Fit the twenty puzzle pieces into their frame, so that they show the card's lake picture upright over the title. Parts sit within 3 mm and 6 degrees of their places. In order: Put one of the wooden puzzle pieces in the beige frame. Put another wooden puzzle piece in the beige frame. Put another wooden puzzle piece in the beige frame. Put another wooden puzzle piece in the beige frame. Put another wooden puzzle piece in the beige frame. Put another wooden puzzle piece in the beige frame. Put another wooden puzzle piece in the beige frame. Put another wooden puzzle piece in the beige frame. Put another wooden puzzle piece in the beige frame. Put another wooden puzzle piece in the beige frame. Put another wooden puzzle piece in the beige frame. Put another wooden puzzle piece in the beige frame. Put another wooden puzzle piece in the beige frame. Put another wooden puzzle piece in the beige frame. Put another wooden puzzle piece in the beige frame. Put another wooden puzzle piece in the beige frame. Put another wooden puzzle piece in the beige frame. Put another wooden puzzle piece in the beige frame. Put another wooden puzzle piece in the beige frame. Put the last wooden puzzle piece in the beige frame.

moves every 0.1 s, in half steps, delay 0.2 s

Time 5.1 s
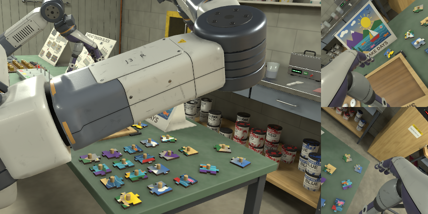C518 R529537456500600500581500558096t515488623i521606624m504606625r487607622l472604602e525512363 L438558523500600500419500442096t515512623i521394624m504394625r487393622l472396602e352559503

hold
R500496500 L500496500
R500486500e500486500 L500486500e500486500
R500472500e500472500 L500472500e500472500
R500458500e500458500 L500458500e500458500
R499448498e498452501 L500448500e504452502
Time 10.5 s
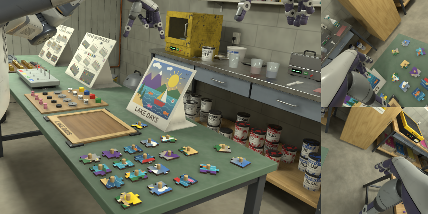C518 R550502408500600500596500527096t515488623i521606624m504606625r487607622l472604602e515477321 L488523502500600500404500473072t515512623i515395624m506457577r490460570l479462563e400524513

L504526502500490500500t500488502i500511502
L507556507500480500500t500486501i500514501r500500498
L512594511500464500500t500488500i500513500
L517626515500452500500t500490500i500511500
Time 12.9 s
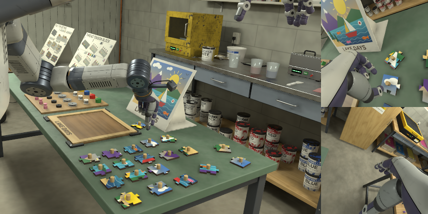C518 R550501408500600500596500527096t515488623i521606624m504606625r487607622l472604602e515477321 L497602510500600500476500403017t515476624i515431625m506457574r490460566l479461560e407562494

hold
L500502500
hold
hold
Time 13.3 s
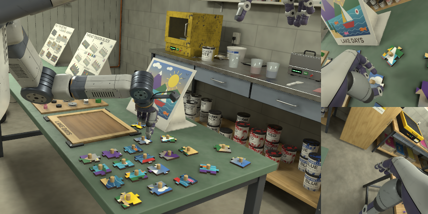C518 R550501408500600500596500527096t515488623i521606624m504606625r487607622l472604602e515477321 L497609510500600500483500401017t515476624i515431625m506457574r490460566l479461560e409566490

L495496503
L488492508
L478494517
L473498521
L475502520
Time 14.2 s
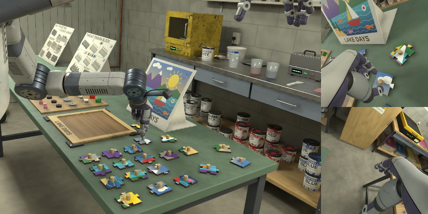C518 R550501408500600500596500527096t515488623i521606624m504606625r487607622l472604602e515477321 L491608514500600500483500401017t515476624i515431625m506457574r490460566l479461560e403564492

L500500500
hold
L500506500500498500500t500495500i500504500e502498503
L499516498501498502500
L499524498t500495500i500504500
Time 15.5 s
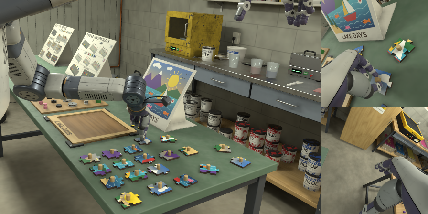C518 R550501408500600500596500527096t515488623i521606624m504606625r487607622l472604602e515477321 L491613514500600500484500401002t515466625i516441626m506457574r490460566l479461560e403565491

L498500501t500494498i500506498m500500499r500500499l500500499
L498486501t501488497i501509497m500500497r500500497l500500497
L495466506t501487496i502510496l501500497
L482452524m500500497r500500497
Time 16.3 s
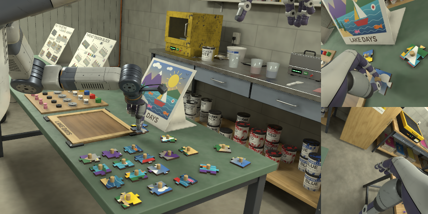C518 R551502408500600500596500527096t515488623i521606624m504606625r487607622l472604602e515477321 L484604522500600500484500401000t515464624i516443625m506456569r490460561l479460555e396558496

L417498602
L417500602m500500497r500499498l500499498
L415498603
L416498601
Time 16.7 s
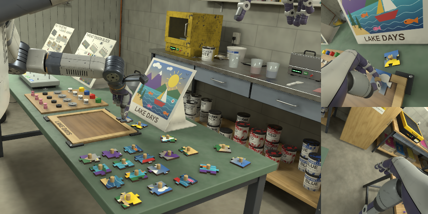C518 R550501408500600500596500527096t515488623i521606624m504606625r487607622l472604602e515477321 L469603540500600500484500401000t515464624i516443625m506456566r491460559l479460553e384548501

L418500599m500499498r499499499l500499499
L418504599
L421508594e478488496
L438520576r500499499e489494498
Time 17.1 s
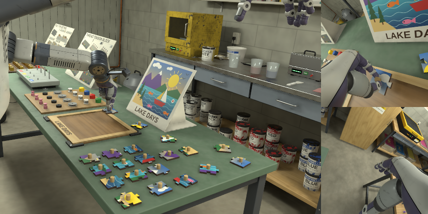C518 R550502408500600500596500527096t515488623i521606624m504606625r487607622l472604602e515477321 L450603563500600500484500401000t515464624i516443625m507455563r490459557l478458552e372539501

L458528552
L479532526
L494526509
L500514500
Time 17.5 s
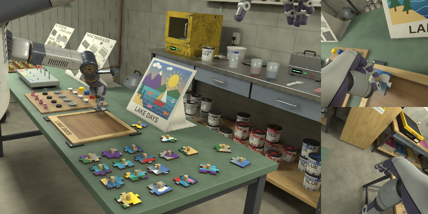C518 R550502408500600500596500527096t515488623i521606624m504606625r487607622l472604602e515477321 L440608574500600500484500401001t515464624i516443625m507455563r490458556l478458551e372539501

hold
L499500498502500499500
hold
L500502500
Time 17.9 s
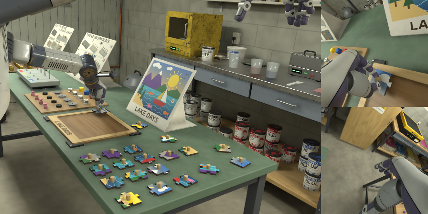C518 R551502408500600500596500527096t515488623i521606624m504606625r487607622l472604602e515477321 L440610574500600500484500401001t515464624i516443625m507455563r490458556l478458551e372540500

hold
hold
L499502498500494500500
L497504499502492499500
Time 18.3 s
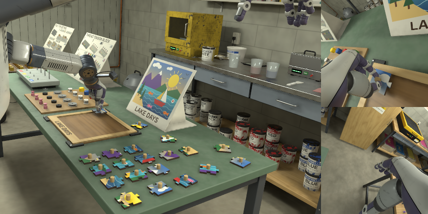C518 R551502408500600500596500527096t515488623i521606624m504606625r487607622l472604602e515477321 L440610574500600501484501401001t515464624i516443625m507455563r490458556l478458551e372540500

L497506499502494499500
L500508500
L500508500
L500508500
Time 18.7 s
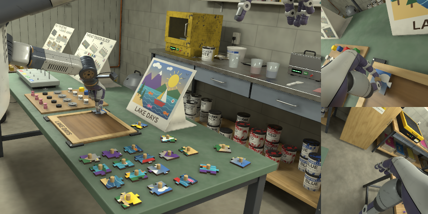C518 R550502408500600500596500527096t515488623i521606624m504606625r487607622l472604602e515477321 L440611574501600501488501401001t515464624i516443625m507455563r490458556l478458551e372542500

L500506500t502489496r500499499
hold
hold
hold
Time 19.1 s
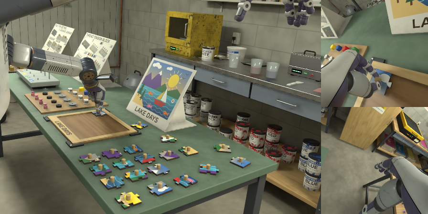C518 R550502408500600500596500527096t515488623i521606624m504606625r487607622l472604602e515477321 L440612574501600501488501401000t515464624i516443625m507455563r490457556l478458551e373542499

L500502500t501495498i501506498
L500504500t500500501i500501500
Lt500502500i500498500
L500500500t500504500i499495500
L500488500t500510500i499489500m500500502r500501502l500501501
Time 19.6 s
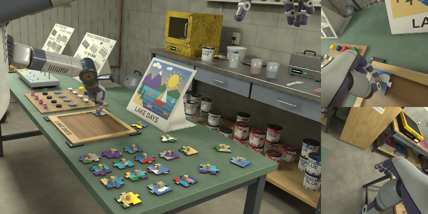C518 R550501408500600500596500527096t515488623i521606624m504606625r487607622l472604602e515477321 L440612574501600501488502401002t515466624i516442626m507455563r490457556l478458551e373542499

L504472495500502500500t500512500i499488500m500499504r500502506l500502504e489480505
L515458475500510500500t500507500i500493500m500500505r500502506l500501503
L528454452500520500500t500502500i500499500m500503505r500501502l501501505
L545464424500532500500t500499500m500502507r500501503l501501504
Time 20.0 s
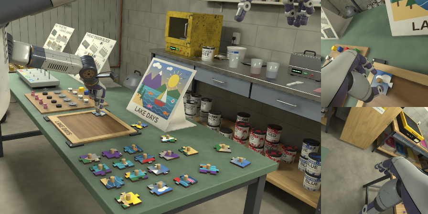C518 R551502408500600500596500527096t515488623i521606624m504606625r487607622l472604602e515477321 L441608573501600501485501401019t515477624i515430625m507455567r490459561l478460554e371540500

L555480402498540501500m500500502r500501503l501501504
L562494392498544501500m500500502r500500502l500500502e485492496
L564498391497546499500m500500502r500500502e493488500
L566500390499546498500e501488504
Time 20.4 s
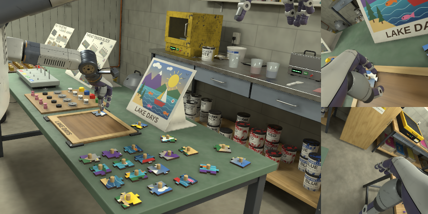C518 R550501408500600500596500527096t515488623i521606624m504606625r487607622l472604602e515477321 L451603555500600501461501408017t515476624i515430626m507457572r490460564l479461559e366538498

L564502391500546500500r500500502
L562502392498546501500
L564500391497546499500
L565500393497544499500e533482524
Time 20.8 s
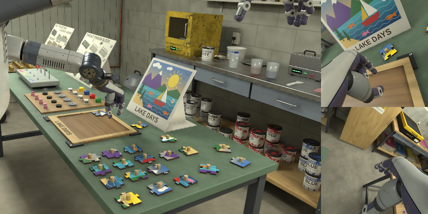C518 R550502408500600500596500527096t515488623i521606624m504606625r487607622l472604602e515477321 L464603533500600501433501425017t515476624i515431626m507457574r490460566l479461559e368536500

L564500391500546500500e542480527
L564498391500546500500
L562500392499544498500
L562500392497544499500
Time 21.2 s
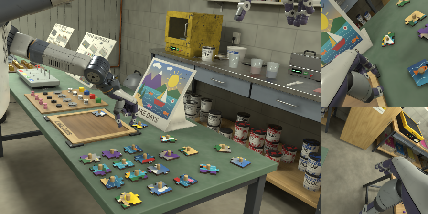C518 R550502408500600500596500527096t515488623i521606624m504606625r487607622l472604602e515477321 L478603511500600501413501450017t515476624i515431626m507457574r490460566l479461559e376533505

L564500391498546501500
L564498391500546500500
L565500393499546498500
L562504392497546499500
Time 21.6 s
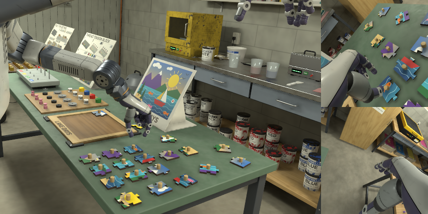C518 R550501408500600500596500527096t515488623i521606624m504606625r487607622l472604602e515477321 L489603492500600500403500476017t515476624i515431626m507457574r490460566l479461559e384539505

L561508398500544500500
L551516412500536500500
L539524433500526500500
L522524461499516498500
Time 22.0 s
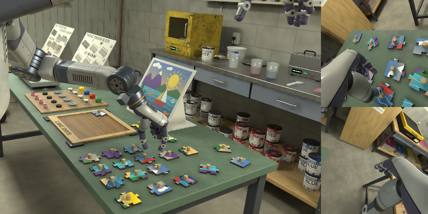C518 R550501408500600500596500527096t515488623i521606624m504606625r487607622l472604602e515477321 L502604471500600501400500507017t515476624i515431626m507457574r490460566l479461559e398552501

L509520484
L502512499
hold
hold
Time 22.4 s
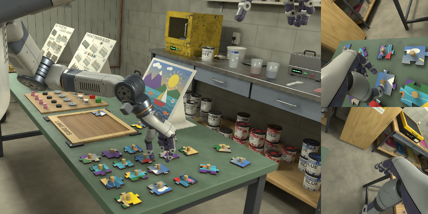C518 R551502408500600500596500527096t515488623i521606624m504606625r487607622l472604602e515477321 L506608464500600500401500517017t515476624i515431626m507457574r490460566l479461559e405558497

hold
L499510498t500496500i500505500
L497520499498500501500
L497526499t500496500i500506500
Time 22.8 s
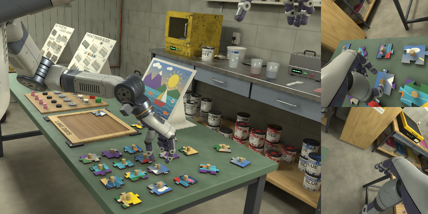C518 R551502408500600500596500527096t515488623i521606624m504606625r487607622l472604602e515477321 L506609464501600500401501516015t515475624i515432626m507457574r490460566l479461559e405559497

L500522500t499496500i500506500
L500516500i500506500
Lt500496500i501506500
Lt500496500i501506500
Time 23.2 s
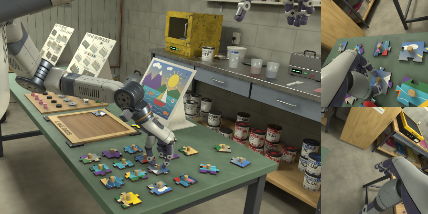C518 R550502408500600500596500527096t515488623i521606624m504606625r487607622l472604602e515477321 L506613464500600499401500516006t515470624i515439626m507457574r490460566l479461559e404560496

Lt500496500i501506500
Lt500501500i500506499
Lt501496499i501506498r500499499
Lt501491497i501509496m500500498r500499498l500500498
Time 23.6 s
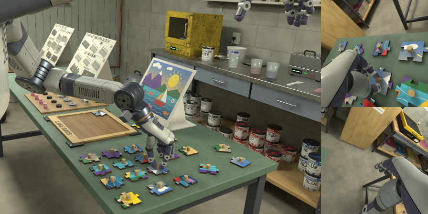C518 R550501408500600500596500527096t515488623i521606624m504606625r487607622l472604602e515477321 L506613464500600499401500516002t515468625i516444626m507457574r490460566l479461559e404560495

L500492500t501486496i502510496m500500497r500500497l501500497
L498476501t501487496m500500497r500500497
L493458514i502511496m500500497r500500497l501499497
L480448538t501492498i501508497m500500497r500500497
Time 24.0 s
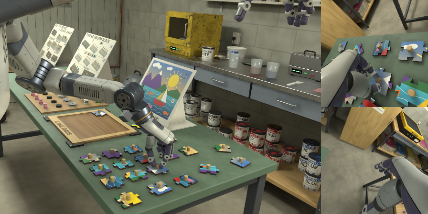C518 R550502408500600500596500527096t515488623i521606624m504606625r487607622l472604602e515477321 L506613464500600499401500516001t515467624i516445626m507457571r490460563l479461557e404560496

L464454565500502500500t501495499i501505498m500500497r500500497l500500498
L450472590m500500497r500499498l500499498
L441488605500502500500i501506498m500499498
L438496612i500505499
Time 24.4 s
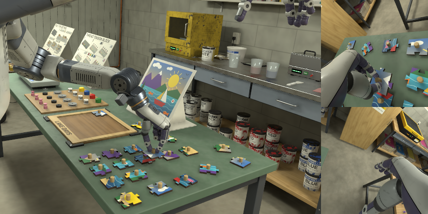C518 R551502408500600500596500527096t515488623i521606624m504606625r487607622l472604602e515477321 L501604473500600500401500517001t515467624i516444626m507457568r490460560l479460554e400551501

L437500613500502500500l500500501
L437502610i501506498
L440500608498502501500
L445498598
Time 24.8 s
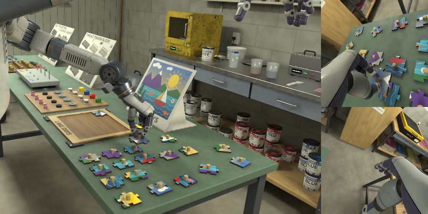C518 R550502408500600500596500527096t515488623i521606624m504606625r487607622l472604602e515477321 L486603498500600500402500519002t515467624i516444626m507456566r490459559l479459554e387524511

L451500589
L453502587
L451500589500502500500
L448498594
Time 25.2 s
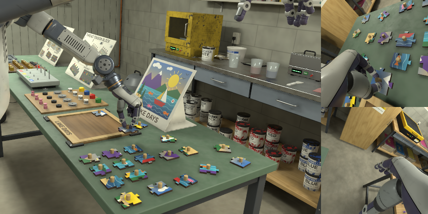C518 R550502408500600500596500527096t515488623i521606624m504606625r487607622l472604602e515477321 L476603514500600499402500519002t515467624i516444626m507456566r490459559l479459554e387510512

L442498603
L439500609500502500500
L438500612
L439502609500502500500
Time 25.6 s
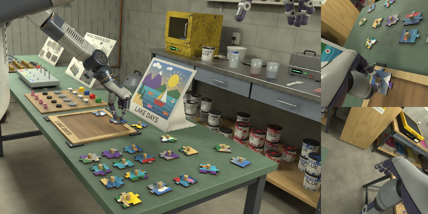C518 R551502408500600500596500527096t515488623i521606624m504606625r487607622l472604602e515477321 L464603537500600499402500520002t515467624i516444626m507456566r490459559l479459554e387503513

L440506608
L445512598500502500500
L457526572t501493498i501507498
L474532544t501492498i501508498r499499499l500500499
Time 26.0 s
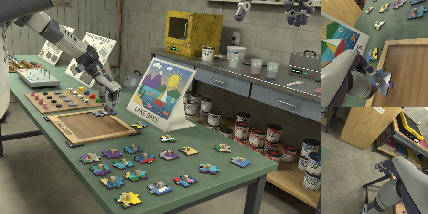C518 R550502408500600500596500527096t515488623i521606624m504606625r487607622l472604602e515477321 L453603556500600499402501521002t515467624i516444626m507456566r490459559l479459554e386510512

L489530520t501491497i501509497m500500498r499499498l500500498
L497520507t501492498i501508497
L500510500t500495499i501505498
Lm500500501r500500501l500500501
